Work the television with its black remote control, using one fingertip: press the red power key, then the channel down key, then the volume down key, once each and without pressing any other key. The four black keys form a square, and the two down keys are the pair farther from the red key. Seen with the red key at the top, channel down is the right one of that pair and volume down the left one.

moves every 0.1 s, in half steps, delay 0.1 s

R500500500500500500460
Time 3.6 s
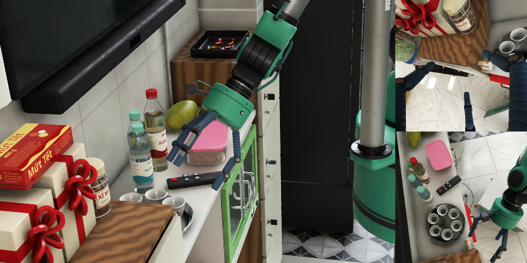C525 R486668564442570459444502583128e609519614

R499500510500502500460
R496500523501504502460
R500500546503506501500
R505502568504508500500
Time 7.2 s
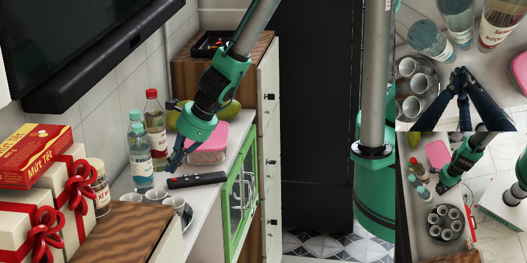C525 R470717659450586513487478597002e580550631

R500528500
R500522500
hold
hold
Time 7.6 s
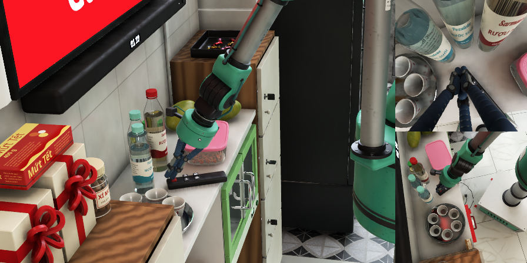C525 R470720659450586513487478597002e580554631

R502498499
R505486502
R527478508500502500500
R548478517500506500500
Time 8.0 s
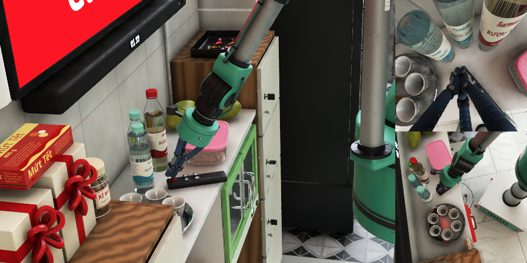C525 R472718660450586513488478597002e582551630

R545486516
R526494511500504500500
R513498507
R514498504
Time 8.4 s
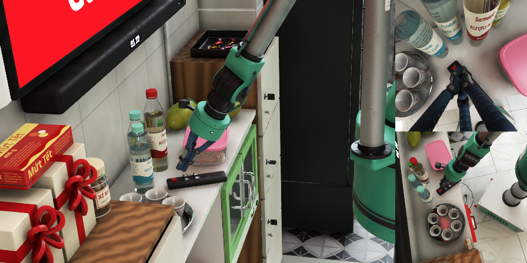C525 R479716662450585515491478597002e589550630

R516496505500502500500
R515498506
R515496506
R515498506499502498500
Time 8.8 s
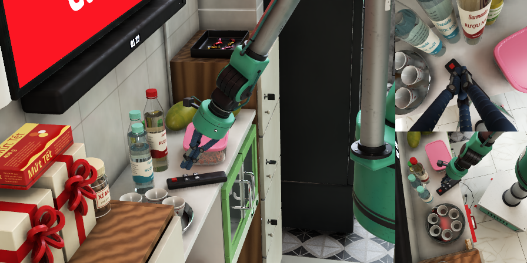C525 R482715663450585515492478597002e592549630

R515498506
R513502502e501496502
R508508502e496502502
R506514503e491504505
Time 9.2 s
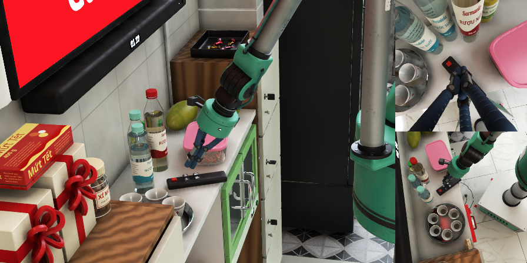C525 R485716664451586515492479597002e592548630

R505518504e488504507
R504524503e481508508
R504528503e481512508
R501518502e489510506
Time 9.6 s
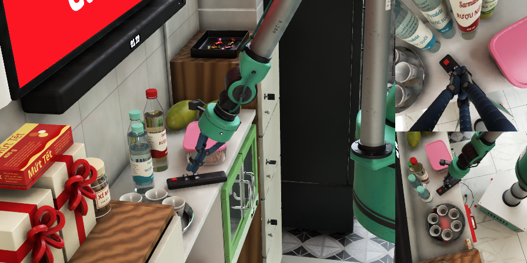C525 R485720665451586515492479597002e588550631

R503504501e498504501
R503494501500502500500e511500496
R503482496e520494491
R505474479500498500500e526488486
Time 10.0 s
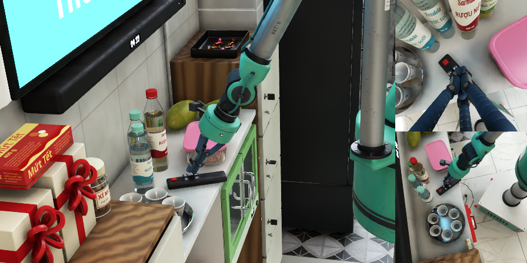C525 R485718664450586515493479597002e590549631

R505478468500494500500e524488485
R504498473500494500500e505494493
R503516485e480498504
R502528495e471504509
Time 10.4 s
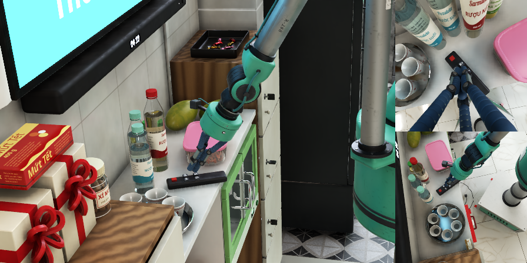C525 R486717659450586514490479597002e593549629

R501526497e474508507
R502514499500498500500e485506506
hold
hold
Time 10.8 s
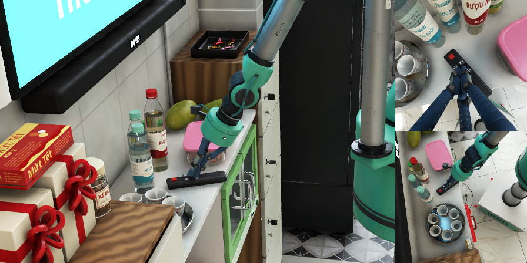C525 R486720659450586513489479597002e589549630

hold
R502494499
R505480497500502500500
R513456495
R525438491502502499540
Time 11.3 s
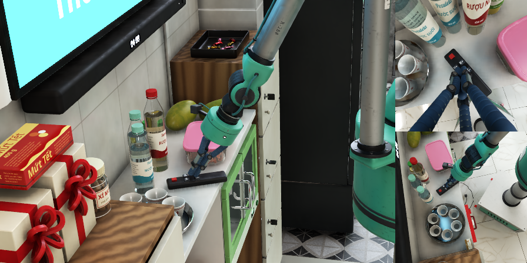C525 R487717659450585513490479597002e594547628

R537430489502500499540
R549424485500500500540
R557428483499500498540
R558436482499500498540
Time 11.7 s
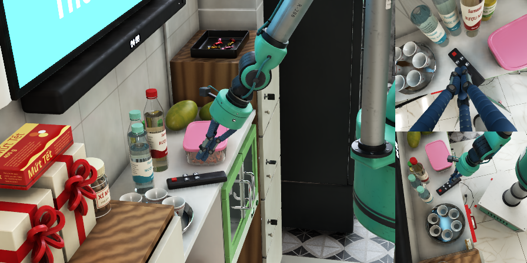C525 R496702656449585514490478597010e607534624

R562442480501500497540
R555450484501500497540
R541464487499500498540
R527478492499500498540
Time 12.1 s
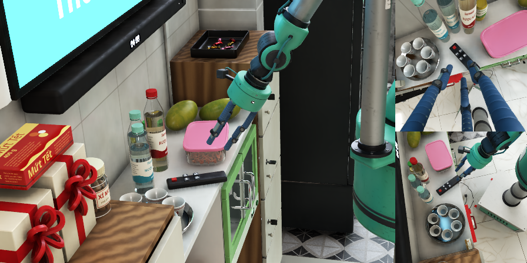C525 R508690653449585515490477597065e620525621

R513490495499500498540
R507494496499500498540
R500500500499500498540
R498500501500500500523
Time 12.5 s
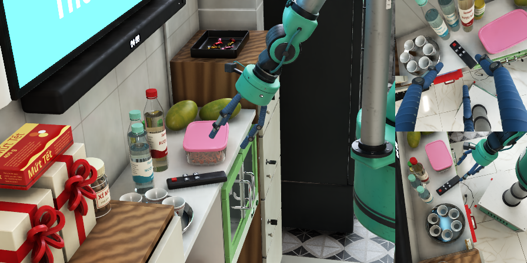C525 R510688652450585514490478597117e620522621

hold
hold
hold
hold
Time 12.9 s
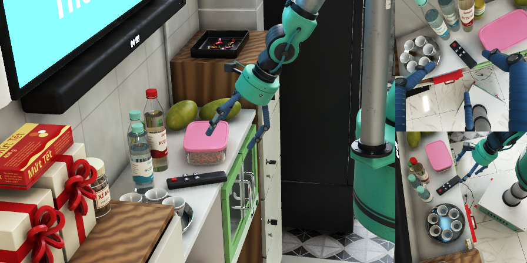C525 R510689652450585514490478597128e620522621

hold
hold
hold
hold
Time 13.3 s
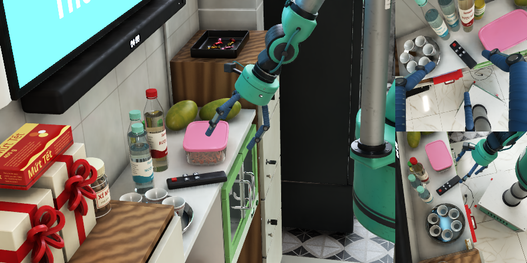C525 R510689652450585514490478597128e620522621

hold
hold
hold
hold
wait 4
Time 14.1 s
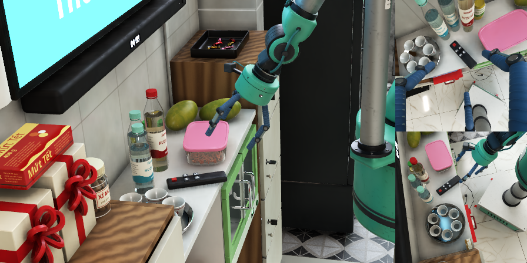C525 R510689652450585514490478597128e620522621

done
